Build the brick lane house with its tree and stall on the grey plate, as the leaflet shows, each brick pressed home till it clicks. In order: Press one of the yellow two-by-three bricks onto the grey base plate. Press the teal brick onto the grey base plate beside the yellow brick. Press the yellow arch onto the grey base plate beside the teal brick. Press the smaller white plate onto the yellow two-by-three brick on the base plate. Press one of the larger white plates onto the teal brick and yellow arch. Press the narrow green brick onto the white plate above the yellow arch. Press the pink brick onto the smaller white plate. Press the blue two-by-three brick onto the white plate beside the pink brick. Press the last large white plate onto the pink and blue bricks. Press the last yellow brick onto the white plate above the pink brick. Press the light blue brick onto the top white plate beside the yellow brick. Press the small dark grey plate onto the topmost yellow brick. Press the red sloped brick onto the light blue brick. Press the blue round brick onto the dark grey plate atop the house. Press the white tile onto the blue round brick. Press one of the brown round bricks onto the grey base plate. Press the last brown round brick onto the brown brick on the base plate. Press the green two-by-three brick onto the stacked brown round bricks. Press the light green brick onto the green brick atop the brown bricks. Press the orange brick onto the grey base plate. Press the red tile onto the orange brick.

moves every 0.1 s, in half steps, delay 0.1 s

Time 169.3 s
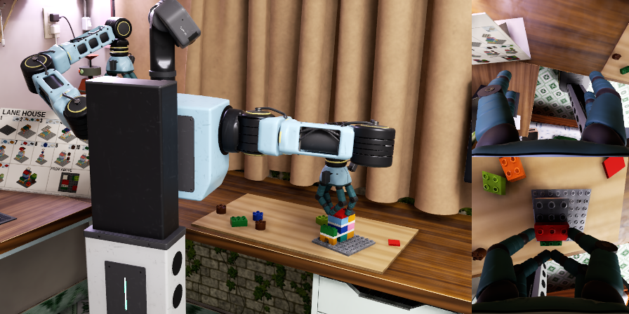C516 R578652652502600499569498427046t519471630i519533631m481508625r481493625e583587577 L414590743500600500594500467112t519566631i519434631m481434631r481566631e365565692

R496472501499504502500t500490500i500509500m500517503r500482503e503500505
R485458508499510502500t500489501i500509501m500522505r500477505e505498512
R460452528499530502500t500495501i500503501m500521505r500478505
R436456552500552500500t500501501i500497500m500514503r500485503
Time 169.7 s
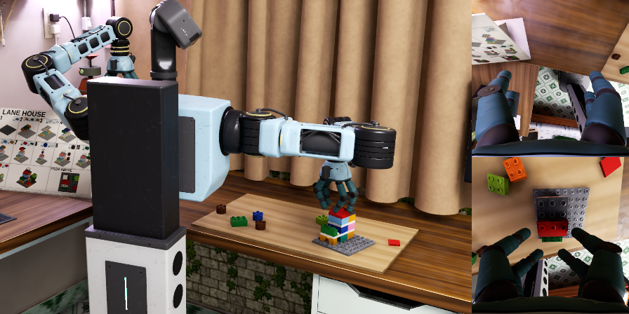C516 R575646654501600499562498422062t519462631i519540632m481529630r481471630e584587578 L414589743500600500594500467112t519566631i519434631m481434631r481566631e365565692

R411466573500574500500m500508501
R394478587500588500500m500505500r500495500e531496624
R384490592502594501500i500498500m500503500e522492641 Le500496500
R381500595502598501500
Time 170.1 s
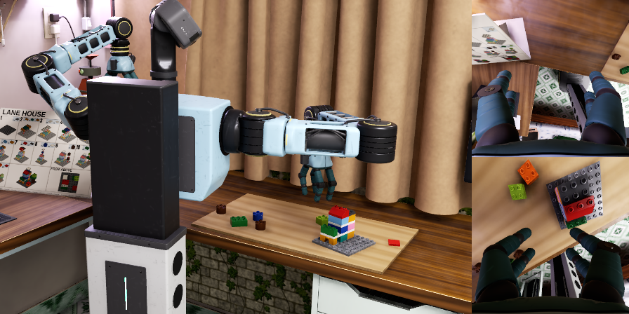C516 R559643668501600498521498402056t519464631i519536631m481535631r481465631e588586595 L414590743500600500594500467112t519566631i519434631m481434631r481566631e365564692

R379510595502600501500r500499500
R380518593502600501500
R380528593504600501500
R382538592504596501500
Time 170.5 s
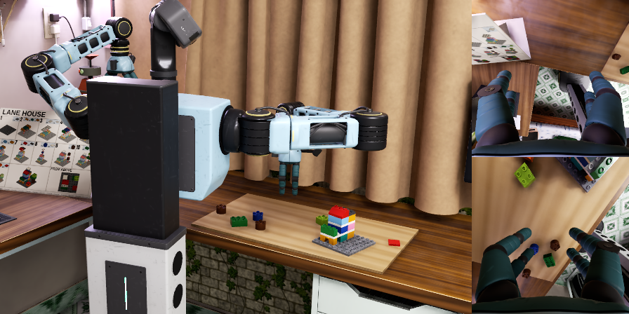C516 R543645681500600498475498403055t519464631i519536631m481535631r481464631e587586620 L414590743500600500594500467112t519566631i519434631m481434631r481566631e365564692

R390552586504590501500e449520633
R401562576504580501500e446522615
R423572560504564499500
R445578542504546499500
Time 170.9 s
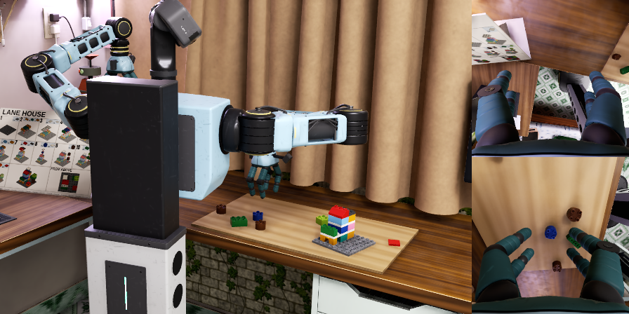C516 R526655695500600499433499426055t519464631i519536631m481535631r481464631e579589639 L414590743500600500594500467112t519566631i519434631m481434631r481566631e365564692

R470572524502528501500
R486562510
R495542503502506501500
hold
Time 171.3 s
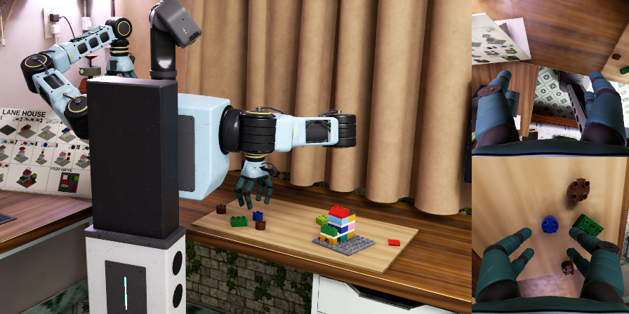C516 R523664697500600499426499432055t519464631i519536631m481535631r481464631e575594644 L414590743500600500594500467112t519566631i519434631m481434631r481566631e365564692

R501508498
hold
hold
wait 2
R502500499
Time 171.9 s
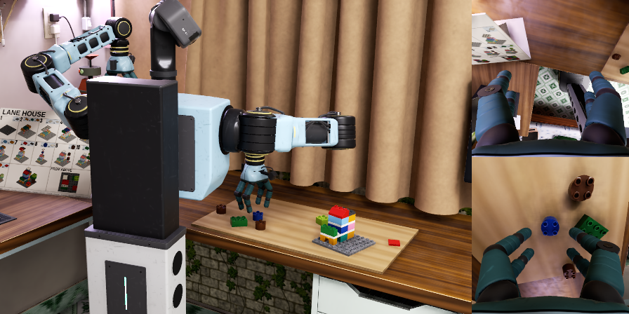C516 R523665697500600500426500433055t519464631i519536631m481535631r481464631e575594644 L414590743500600500594500467112t519566631i519434631m481434631r481566631e365564692

hold
R503500497
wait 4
Rt500505500i500495500m500495500r500505500
hold
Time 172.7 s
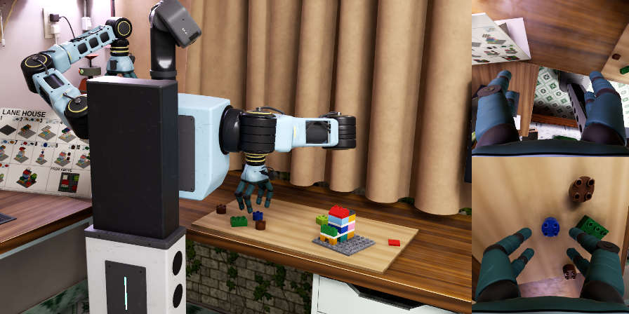C516 R523665697500600500426500433055t519465631i519535631m481535631r481465631e576594644 L414590743500600500594500467112t519566631i519434631m481434631r481566631e365564692

Rt500505500i500495500m500495500r500505500
Rt500505500i500495500m500495500r500505500
Rt500504499i500495499m500495499r500505499
Rt500511498i500484497m500485497r500515497
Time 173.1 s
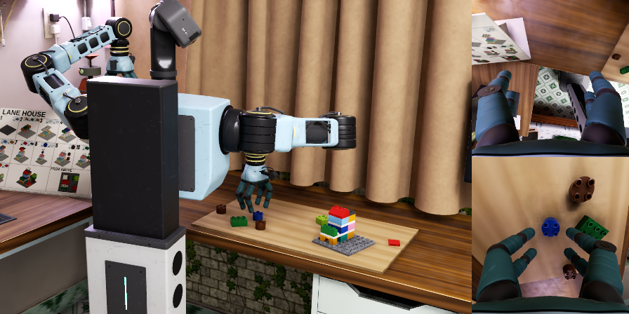C516 R523665697500600500426500433041t519472631i519529631m481528631r481471631e576594644 L414590743500600500594500467112t519566631i519434631m481434631r481566631e365564692

R501504498t500503499i500495499m500496499r500504499
R499516498t500498501i500502501m500502501r500498501
R499524498t500495501
R499528498i500505501
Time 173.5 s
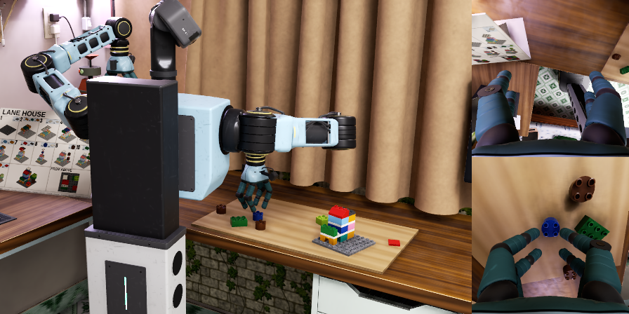C516 R523666697500600500426500433033t519474631i519524631m481524630r481475630e575595644 L414590743500600500594500467112t519566631i519434631m481434631r481566631e365564692

R501526498
R501520498
R501512498m500501500
hold
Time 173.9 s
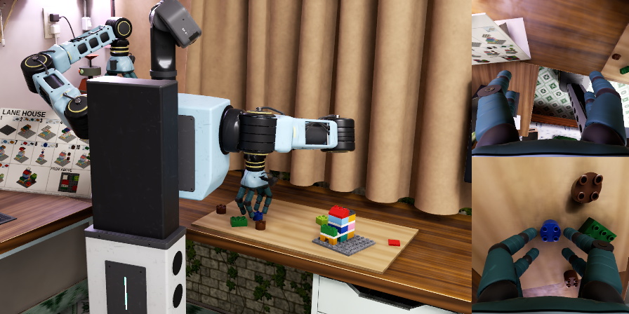C516 R523670697500600499426500433039t519473631i519527631m481527631r481473631e575597644 L414590743500600500594500467112t519566631i519434631m481434631r481566631e365564692

hold
hold
Rt500506500i500494500m500494500r500506500
Rt500512500i500488500m500488500r500512500
Rt500512500i500488500m500488500r500512500
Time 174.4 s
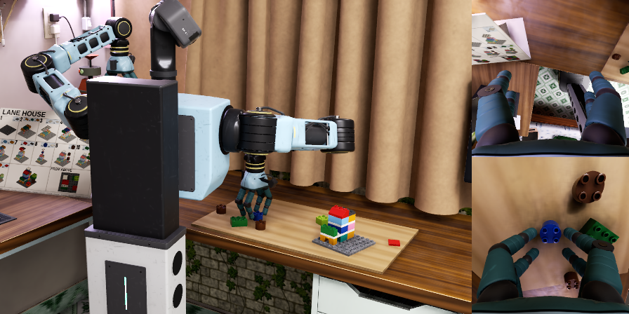C516 R523671697500600500426500433033t519476631i519525631m481525631r481475631e575597644 L414590743500600500594500467112t519566631i519434631m481434631r481566631e365564692

Rt500503499i500493498m500494498r500506498
Rt500511495i500479491m500485493r500515493
Rt500520490i500467483m500475486r500525486
R501496498t500523489i500466481m500474485r500526485
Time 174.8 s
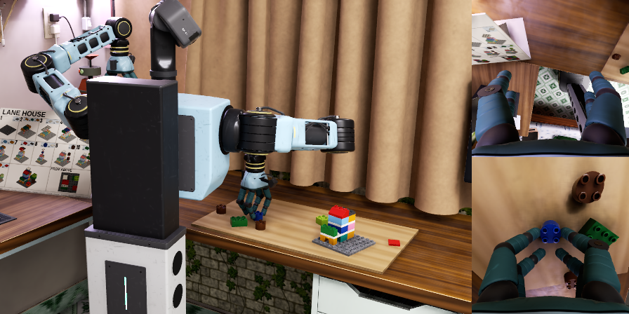C516 R523671697500600500426500433026t519479631i519521631m481510628r481490628e575597644 L414590743500600500594500467112t519566631i519434631m481434631r481566631e365564692

R501480496t500526489i500464481m500480489r500520489
R506456495500504500500t500525489i500463480
R523428486500516500500m500482490
R547408475500532500500m500482489
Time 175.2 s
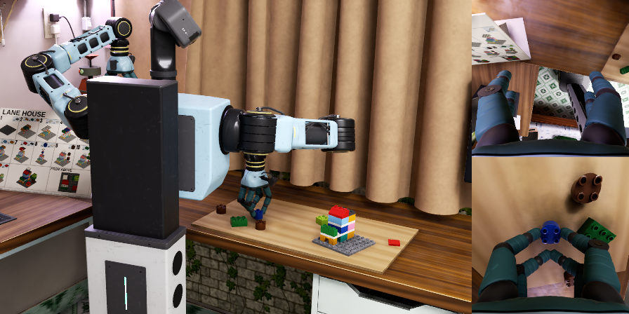C516 R524666697500600500425500434025t519480630i519521631m481505626r481495626e576595643 L414590743500600500594500467112t519566631i519434631m481434631r481566631e365564692

R579402459500554500500
R606408447500570500500
R626420438500582500500
R634434432500590500500
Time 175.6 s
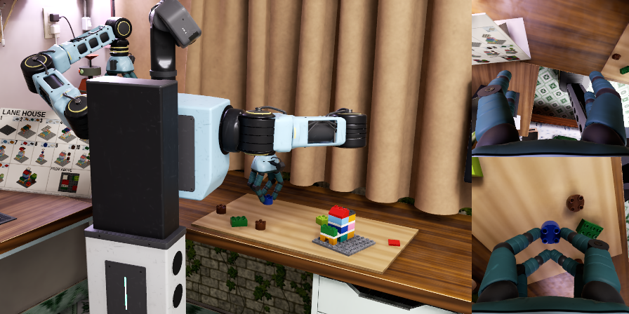C516 R535653691500600501410500456025t519480630i519521631m481505626r481495626e584589629 L414590743500600500594500467112t519566631i519434631m481434631r481566631e365564692

R639446429498594501500
R641456428498596501500
R643464429498596499500
R641470428498596499500
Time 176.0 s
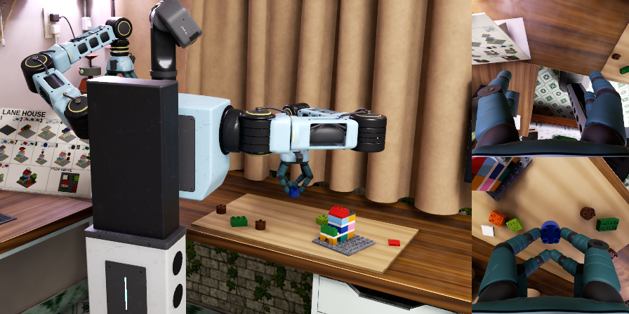C516 R557644681499600501400499505025t519480630i519521631m481505626r481495626e589587608 L414590743500600500594500467112t519566631i519434631m481434631r481566631e365564692

R636478431498594499500
R629484435498588499500
R614494441498578499500
R597502450499566498500
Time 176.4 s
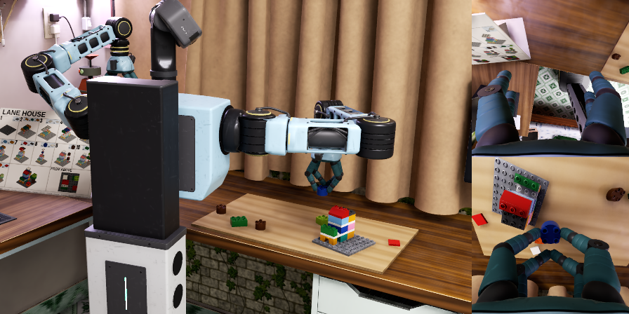C516 R578641671499600500414499551025t519480630i519521631m481505626r481495626e588586593 L414589743500600500594500467112t519566631i519434631m481434631r481566631e365564692

R570514463499546498500
R543522476499530498500
R521522486
hold
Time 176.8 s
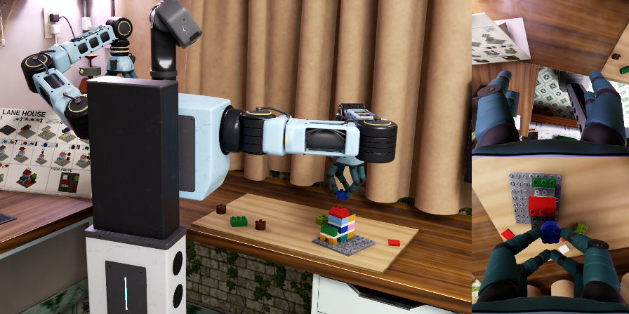C516 R589643665500600500431500572025t519480630i519521631m481505626r481495626e587586588 L414589743500600500594500467112t519566631i519434631m481434631r481566631e365564692

hold
R501500498
hold
hold
hold
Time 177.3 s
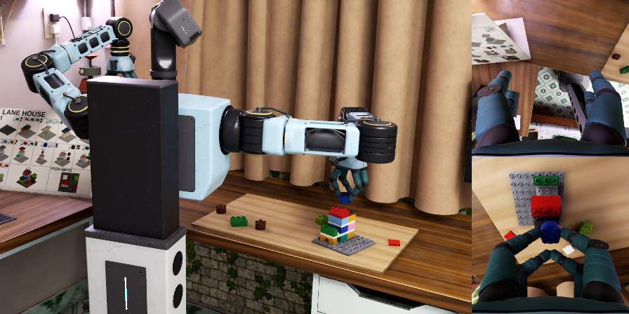C516 R589644665500600500431500573025t519480630i519521631m481505626r481495626e587586588 L414590743500600500594500467112t519566631i519434631m481434631r481566631e365564692

R498498499
R496498499
hold
hold
R498498499
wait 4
Rt500524490i500463479
hold
hold
R499502498503500503500
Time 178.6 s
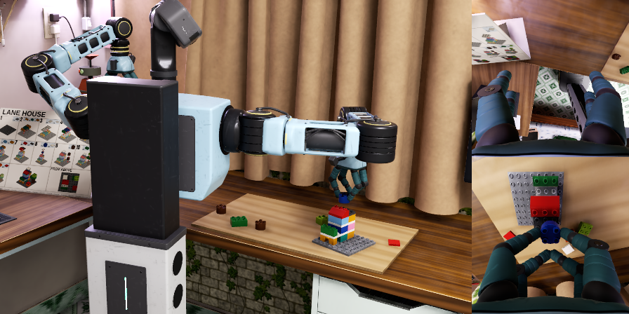C516 R589644665500600500431500573025t519480630i519521631m481505626r481495626e587586588 L414590743500600500594500467112t519566631i519434631m481434631r481566631e365564692

R499506496505500504500
R499516496
R499524496
R497522495
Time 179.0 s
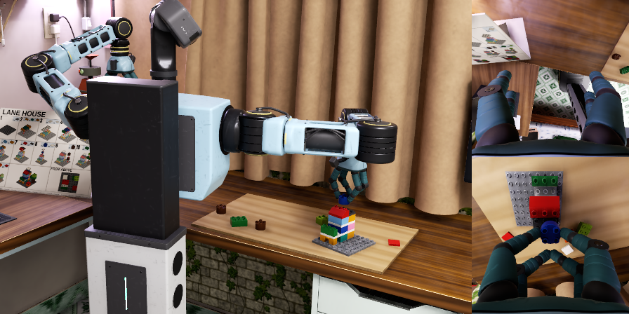C516 R589647665498600502431498572025t519480630i519521631m481505626r481495626e587586587 L414589743500600500594500467112t519566631i519434631m481434631r481566631e365564692

hold
R497508497
R497506497
R499508498
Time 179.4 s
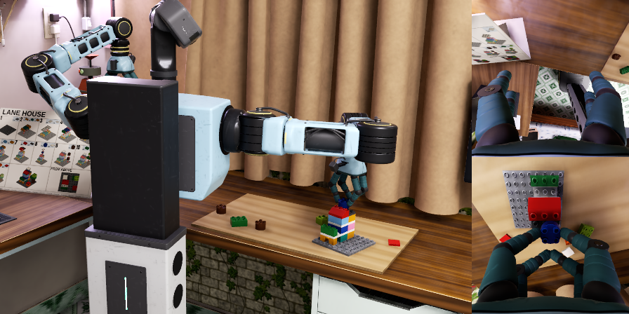C516 R589648664498600502431497573025t519480630i519521631m481505626r481495626e587586587 L414590743500600500594500467112t519566631i519434631m481434631r481566631e365564692

R499508498
R499508498
hold
hold
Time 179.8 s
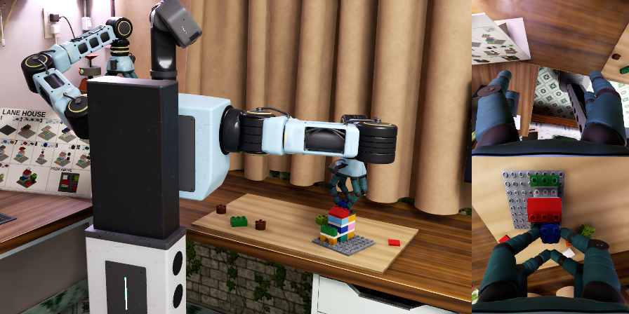C516 R589649664498600502431498573025t519480630i519521631m481505626r481495626e587587587 L414589743500600500594500467112t519566631i519434631m481434631r481566631e365564692

hold
R500498500
R500494500
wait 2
R499500498
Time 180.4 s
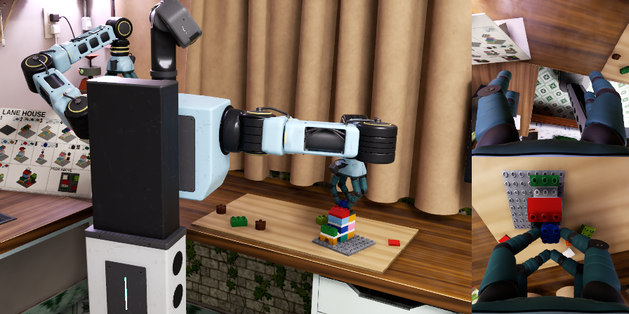C516 R589649664498600502431497573025t519480630i519521631m481505626r481495626e587587587 L414590743500600500594500467112t519566631i519434631m481434631r481566631e365564692

R499504498
hold
R498504499
hold
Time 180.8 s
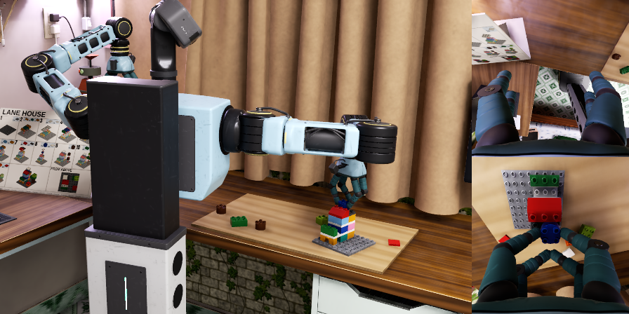C516 R589649664498600502431497573025t519480630i519521631m481505626r481495626e587587587 L414589743500600500594500467112t519566631i519434631m481434631r481566631e365564692

hold
R500498500
R501494498
hold
Ri501462478
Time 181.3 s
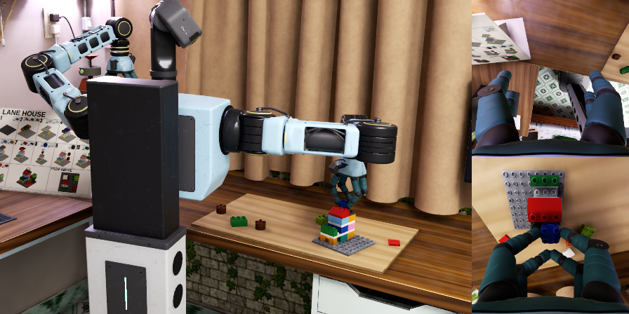C516 R589649664498600502431497573025t519480630i519521631m481505626r481495626e587587587 L414590743500600500594500467112t519566631i519434631m481434631r481566631e365564692

R499498498
R498504499
hold
R498504499
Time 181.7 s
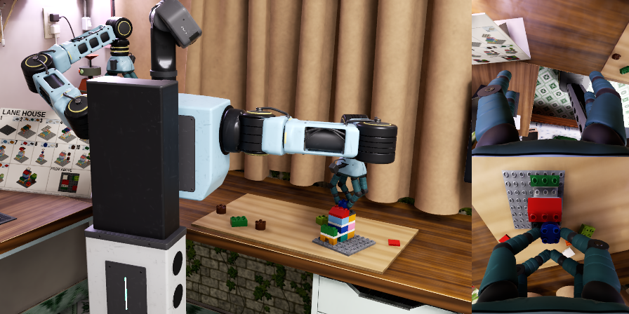C516 R589649664498600502431497573025t519480630i519521631m481505626r481495626e587587587 L414589743500600500594500467112t519566631i519434631m481434631r481566631e365564692

hold
R499502498
hold
hold
R499508498
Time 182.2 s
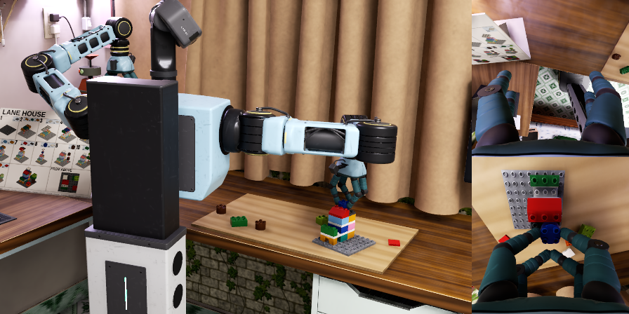C516 R589649664498600502431497573025t519480630i519521631m481505626r481495626e587587587 L414590743500600500594500467112t519566631i519434631m481434631r481566631e365564692

R498514499
R498520499
R500522500
R501520498
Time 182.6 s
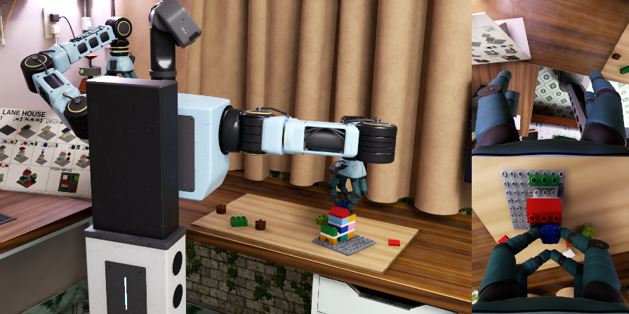C516 R589651664498600502431497573024t519480630i519520631m481505626r481495626e587587587 L414589743500600500594500467112t519566631i519434631m481434631r481566631e365564692

hold
Ri500464480
R501518498500500500500
hold
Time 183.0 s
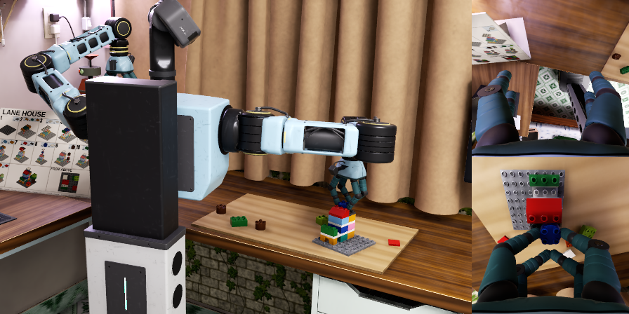C516 R589651664498600501431498573024t519480630i519521631m481505626r481495626e587587588 L414590743500600500594500467112t519566631i519434631m481434631r481566631e365564692

hold
R499506498t500519493i500471487m500486492r500514492
R499496498t500507498i500490497m500495497r500505497
R499492498t500499500i500501500m500501500r500499500
R498488499t500497500i500503500m500503500r500497500
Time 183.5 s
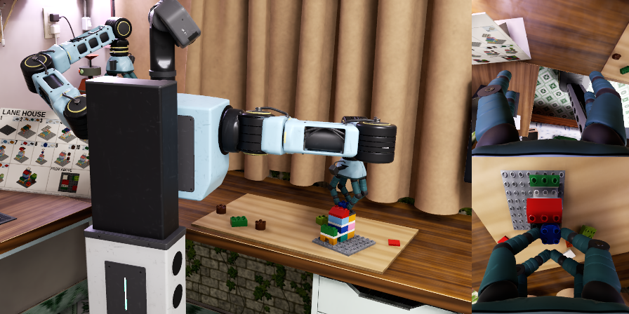C516 R589650664498600501431498573027t519479630i519522631m481507626r481494626e587587588 L414590743500600500594500467112t519566631i519434631m481434631r481566631e365564692

R499474502502498499500t500495500i500504500m500505500r500495500
R502460507503494497500t500492500i500507500m500514503r500485503
R508450530509482492500t500494501i500504500m500516504r500484504
R515450555512468487500t500499501i500502500m500514504r500486504
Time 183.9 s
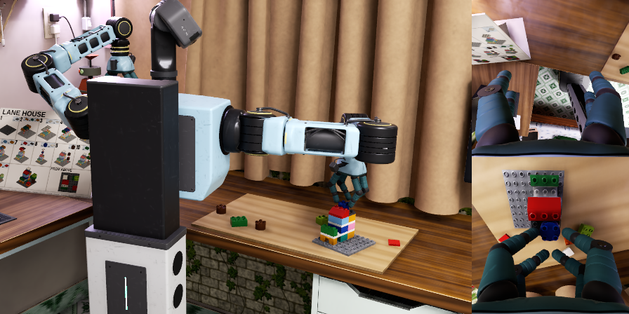C516 R589647665499600502430497571038t519473630i519527631m481515628r481485628e587586588 L414589743500600500594500467112t519566631i519434631m481434631r481566631e365564692

R520466584520452483500m500509502r500491502
R527486602525440480500m500505501
R529514611529434480500r500497500e508500555 Le502498501
R529536611531434480500
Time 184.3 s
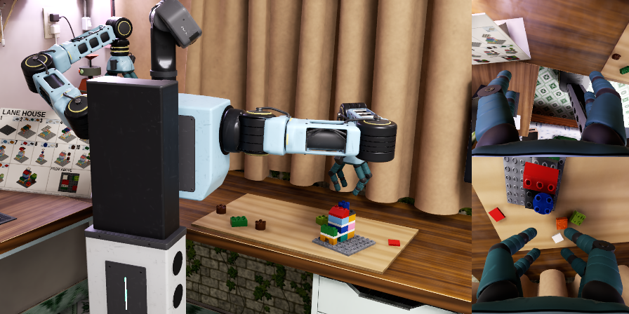C516 R593642678505599513414498551039t519473631i519528631m481526631r481474631e588587596 L414590743500600500594500467112t519566631i519434631m481434631r481566631e365564692

R528558599530442484500m500501500
R525574583527450487500
R518584558521464492500
R512582537516476495500
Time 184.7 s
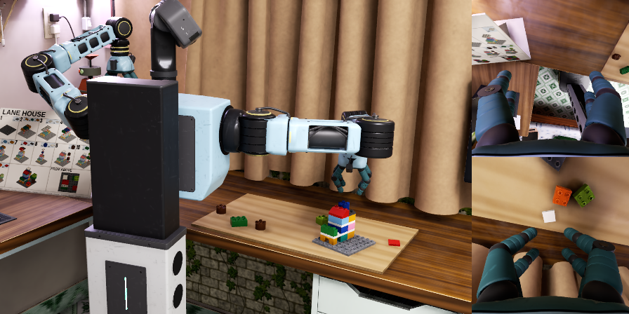C516 R597651694506596528403499522039t519473631i519528631m481527631r481473631e589588603 L414589743500600500594500467112t519566631i519434631m481434631r481566631e365564692

R505572518
R502558507
R500538500
R499522498
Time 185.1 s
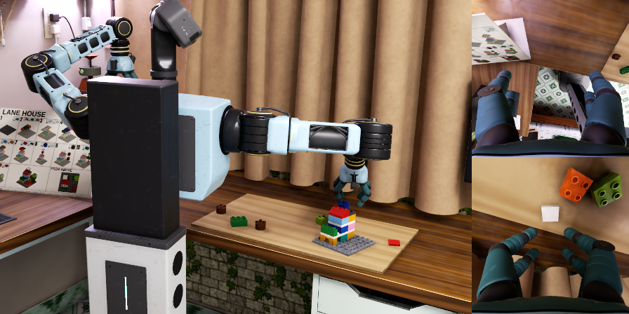C516 R598662698505594534401500515039t519473631i519528631m481527631r481473631e589591605 L414589743500600500594500467112t519566631i519434631m481434631r481566631e365564692

hold
R499502498500500500500
hold
hold
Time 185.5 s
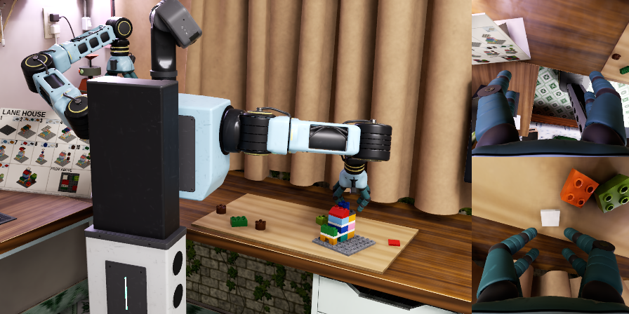C516 R598664698505594534401500515039t519473631i519528631m481527631r481473631e589591605 L414589743500600500594500467112t519566631i519434631m481434631r481566631e365564692

R499510498t500503500i500496500m500497500r500503500
R497524497t500506498i500491498m500491498r500509498
R497532495t500503500i500496500m500497500r500503500
R497532497t500507499i500490498m500490498r500510498
R499524498t500499501i500500501m500500501r500500501
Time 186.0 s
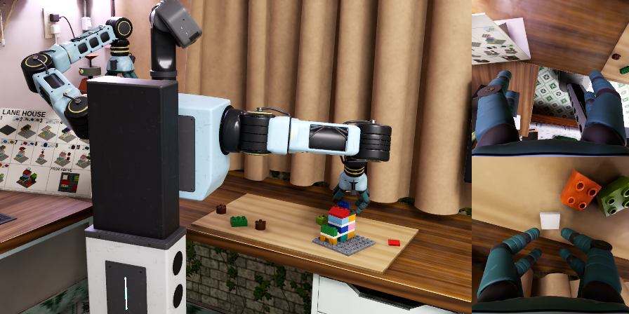C516 R598667697505594534401500515029t519477630i519522630m481522630r481478630e589592606 L414590743500600500594500467112t519566631i519434631m481434631r481566631e365564692

R499516498i500502501m500502501r500498501
R499510498
Rm500503501r500497501
hold
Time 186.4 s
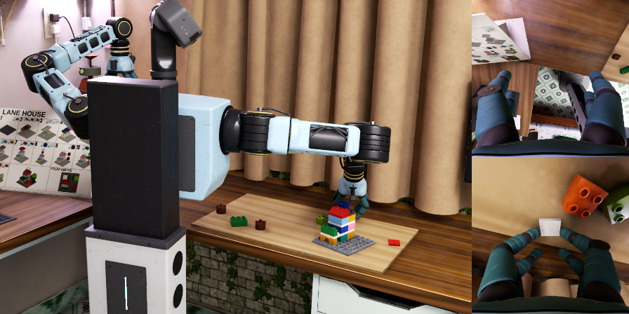C516 R598670697505594534401500515030t519477631i519523631m481522631r481478631e588593607 L414590743500600500594500467112t519566631i519434631m481434631r481566631e365564692

hold
hold
Rt500505500i500495500m500495500r500505500
hold
Rt500505500i500495500m500494500r500505500
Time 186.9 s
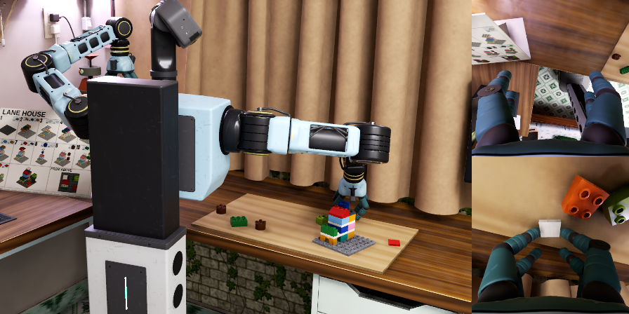C516 R598670697505594534401500515022t519481631i519519631m481519631r481481631e588593607 L414590743500600500594500467112t519566631i519434631m481434631r481566631e365564692

Rt500505500i500495500m500495500r500505500
Rt500505500i500495500m500495500r500505500
Rt500505500i500495500m500495500r500505500
Rt500506500i500495500m500495500r500505500
